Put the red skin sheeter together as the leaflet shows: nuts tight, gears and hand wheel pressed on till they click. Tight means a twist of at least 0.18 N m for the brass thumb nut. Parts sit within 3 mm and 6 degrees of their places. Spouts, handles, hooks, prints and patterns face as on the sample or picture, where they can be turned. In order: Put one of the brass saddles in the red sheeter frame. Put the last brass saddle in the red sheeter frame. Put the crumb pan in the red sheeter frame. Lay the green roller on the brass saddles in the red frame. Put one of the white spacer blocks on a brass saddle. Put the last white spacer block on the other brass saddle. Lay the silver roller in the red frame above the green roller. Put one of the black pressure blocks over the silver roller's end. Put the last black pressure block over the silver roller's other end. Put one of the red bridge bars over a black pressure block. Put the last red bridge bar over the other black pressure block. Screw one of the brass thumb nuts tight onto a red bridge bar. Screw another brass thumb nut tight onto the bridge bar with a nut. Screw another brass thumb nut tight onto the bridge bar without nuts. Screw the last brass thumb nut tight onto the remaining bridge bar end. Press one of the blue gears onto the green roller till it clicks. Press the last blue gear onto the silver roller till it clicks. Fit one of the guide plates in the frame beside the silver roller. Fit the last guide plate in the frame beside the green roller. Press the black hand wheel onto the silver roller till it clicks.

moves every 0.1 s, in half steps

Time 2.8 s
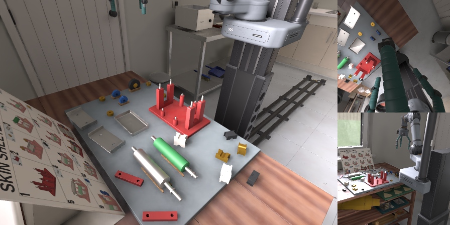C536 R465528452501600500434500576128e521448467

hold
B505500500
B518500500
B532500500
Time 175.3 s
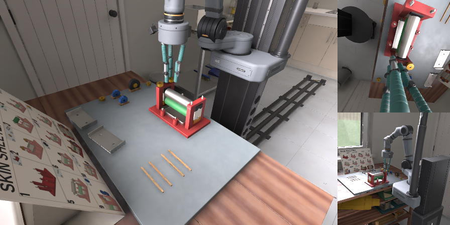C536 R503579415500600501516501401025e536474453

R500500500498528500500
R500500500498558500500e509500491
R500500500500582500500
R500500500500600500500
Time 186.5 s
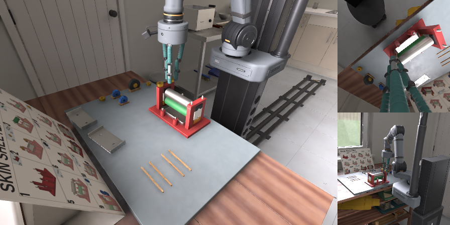C536 R503579415501600500573500431024e550476435

R498496500500504500510
hold
hold
hold
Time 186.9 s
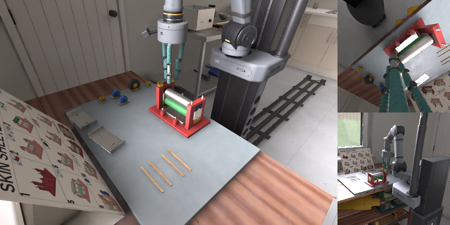C536 R503578415500600500572500430034e550476435

R502502500500502500500
hold
hold
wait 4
R500502500
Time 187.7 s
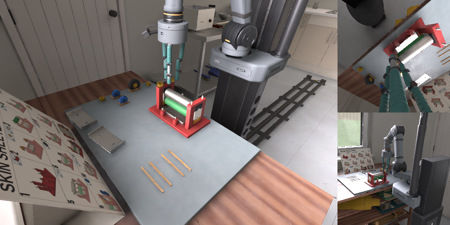C536 R503579415500600500571500430034e550476435

hold
hold
hold
R500492500
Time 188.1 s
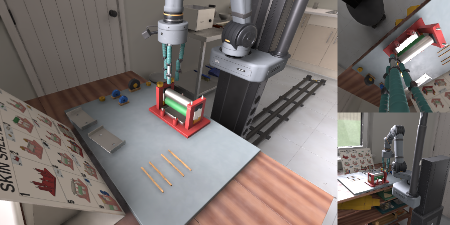C536 R503579415500600500571500430034e550476435

R500484500500500500507
R494476501500496500500
R484474502500490500500
R458482505500476500500
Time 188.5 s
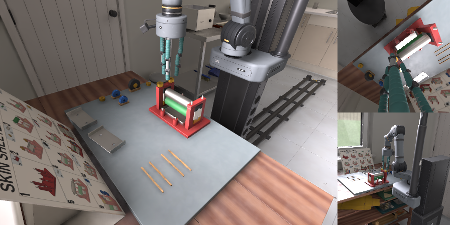C536 R500574415500600500575500434041e551475436

R434494505500462500500
R412502508500452498500
R398506509500444500500
R394514510500440500500
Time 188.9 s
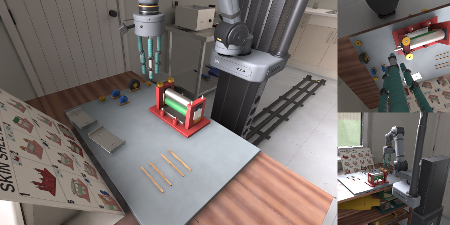C536 R481574417501600501594499467041e535479436

R396524508498440500500
R398538507498442500500
R402550507498444502500
R404556507498446502500
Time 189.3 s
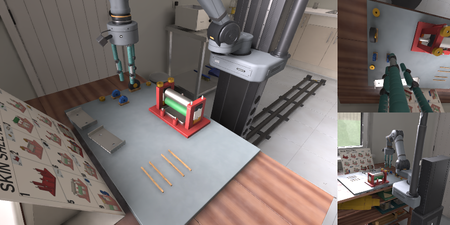C536 R459583419502600501599498510041e513488436

R406556507498446502500
R404556509498446502500
R406556509496448502500
R412552506496452502500
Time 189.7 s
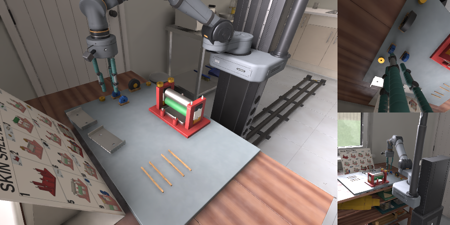C536 R439595421502600501588497548041e494504438

R422544505498458502500
R448530502498472502500
R472516501498484502500
hold
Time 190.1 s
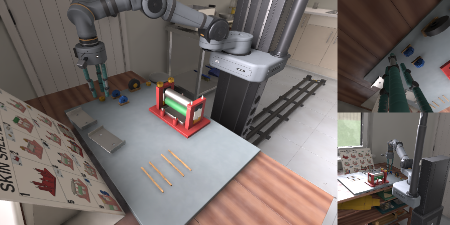C536 R430601422502600501577498563041e484519440

R496500498
R498500498
hold
R500500500
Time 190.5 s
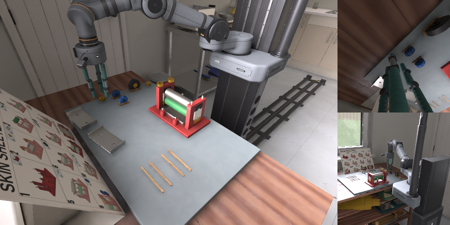C536 R429601421501600501577499563041e484519440

R500504500498492502500
R498510500498486502500
R498520500500490502500
R498528498
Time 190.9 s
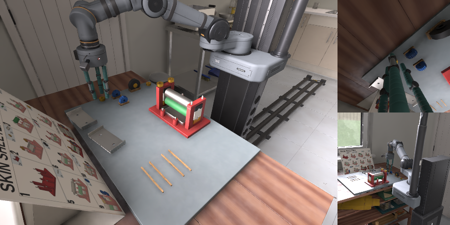C536 R429604421500600500573500568041e484518440

R500524498
R500516500500500500472
R500508500
hold
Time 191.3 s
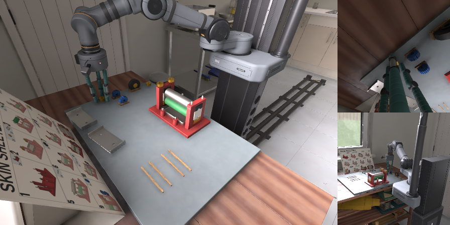C536 R429607421500600500573500568033e484520439

hold
hold
hold
hold
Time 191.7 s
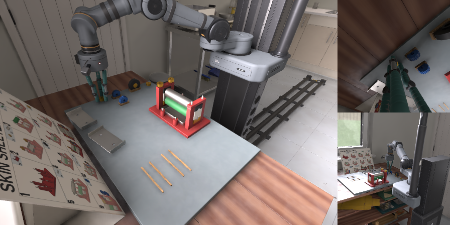C536 R429607421500600500573500568024e484520439

hold
R500492500
R502482500500498502500
R509458495500486502500
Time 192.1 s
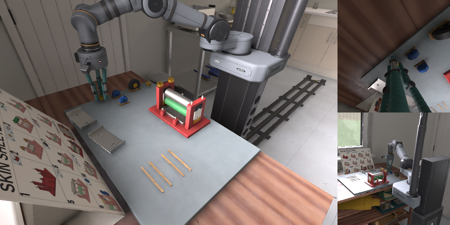C536 R429605421499600500572500570024e484518439

R521438490500472500500
R538424482502448498500
R554422476502428498500
R563422471502416498500
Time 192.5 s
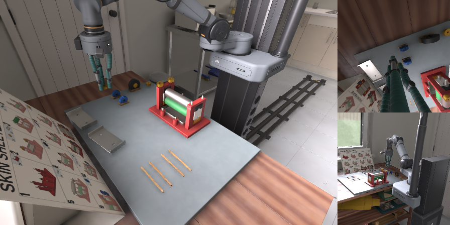C536 R438588417499600500536501593024e491506439

R567424468502410498500
R569432468502406498500
R571444466502402498500
R573466466502400498500
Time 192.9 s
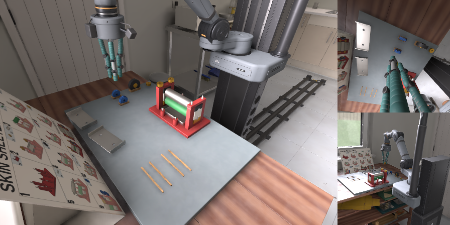C536 R453574409499600500466500594024e503493438

R573486466504400498500
R571496466504402498500
R568500464502402498500
R569500466500402498500
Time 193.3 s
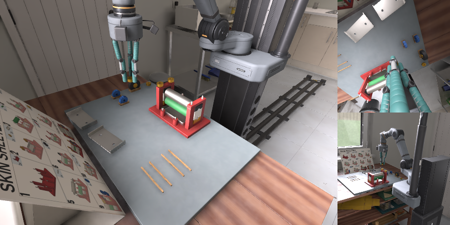C536 R468573402499600501411499545024e513487436

R571500466502402498500
R571500466502402498500
R570500464502402498500
R569500466500402498500
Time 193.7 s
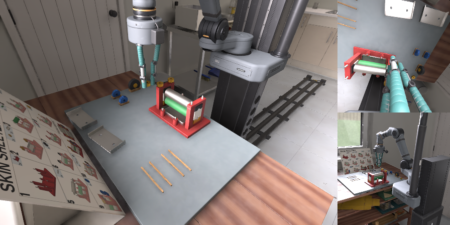C536 R483573394499600501404499473024e522483435

R569500466500402498500
R569500466502404498500
R568500464502404500500
R571500466500402500500
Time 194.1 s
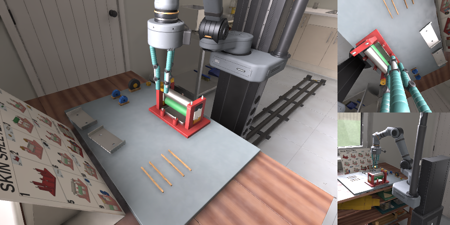C536 R498574387499600501447500415024e529481434

R571498466500402498500
R569500466502402498500
R567502466502404498500
R559504469500416498500
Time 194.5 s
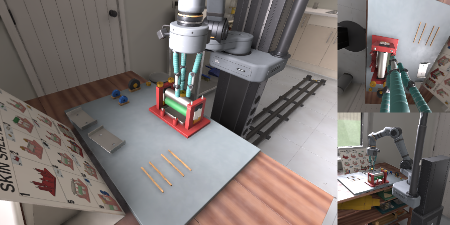C536 R513574380499600501517501401024e535481431

R550504476500430498500
R531504486500454500500
R515502492500478500500
R506500495500492498500
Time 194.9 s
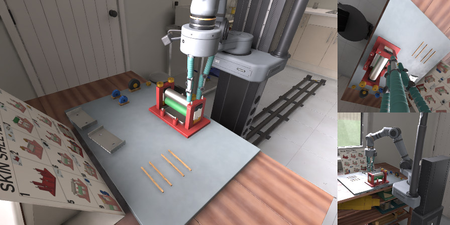C536 R519574377499600501545501411024e538481429

hold
hold
hold
R500504502
R500510500
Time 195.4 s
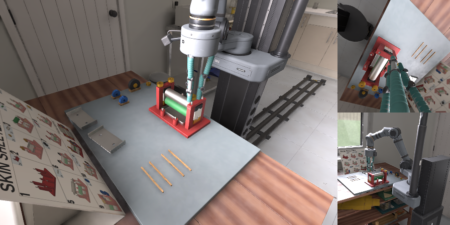C536 R519575377500600501545501411024e538481429

R500512500
R498512500
R498510500
R500508500
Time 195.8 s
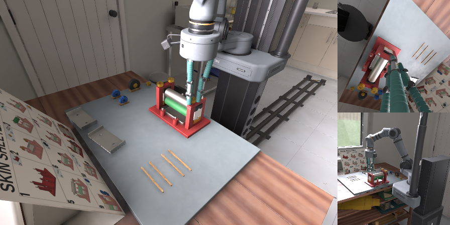C536 R519577377500600501545501411024e537482428

R500508500
R500508500
hold
hold
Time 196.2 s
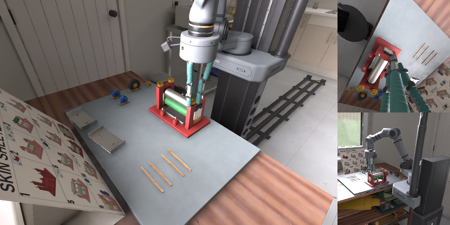C536 R519578377500600501545501411024e537482427

R498502500498528502500
R498502500498558502500
R498502500500584502500
R498502500500600502500
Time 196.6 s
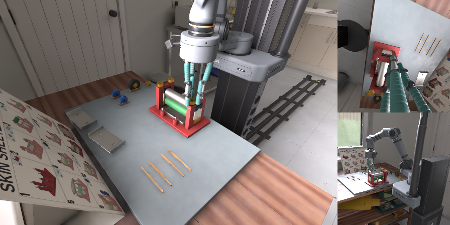C536 R519578377500600501509501400024e537481427

R498502500500608502500
R498502500500610502500
R498502500500610502500
R498502500500610502500
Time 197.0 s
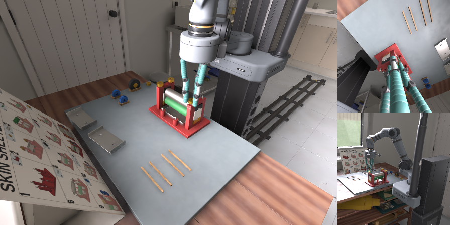C536 R519578377500600501434501425024e538481427

R498502500500610502500
R498502500500610502500
R500502500500610502500
R500502500500610502500
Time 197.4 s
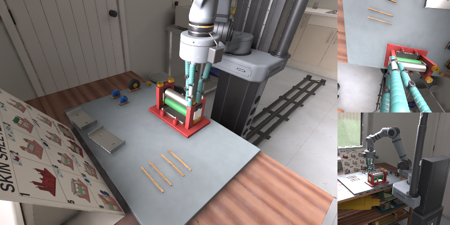C536 R519579377500600501400500498024e540480426

R498502500500610502500
R498502500500610502500
R498502500500608502500
R498502500500608502500
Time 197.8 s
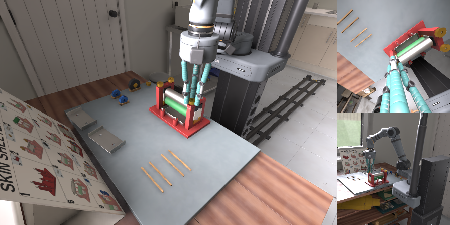C536 R519579377500600501431500572024e542479425

R498502500500610502500
R498502500500610500500
R498502500500610500500
R498502500500610502500
